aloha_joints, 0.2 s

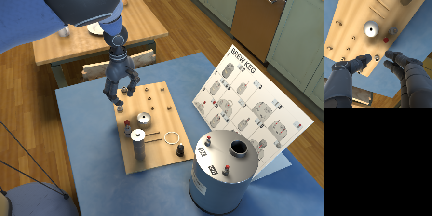R joints 110 8 -121 109 -58 10 -25, 650 82 131, -1 -1 -100, -84 -55 1, 34, tips 0 -29 177, 15 27 178, -15 27 178. Torso joints 784. Base. Camera 651 -658 845, 13 67 -73, 98 -19 0
[1.912, 0.135, -2.113, 1.895, -1.019, 0.177, -0.436, 0.22, 0.000, -0.029, 0.177, 0.015, 0.027, 0.178, -0.015, 0.027, 0.178, 0.784, 0.000, 0.000, 0.000]

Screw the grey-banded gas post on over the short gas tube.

[1.878, 0.079, -2.132, 1.882, -0.982, 0.140, -0.498, 0.22, 0.000, -0.029, 0.177, 0.015, 0.028, 0.178, -0.015, 0.027, 0.178, 0.784, 0.000, 0.000, 0.000]
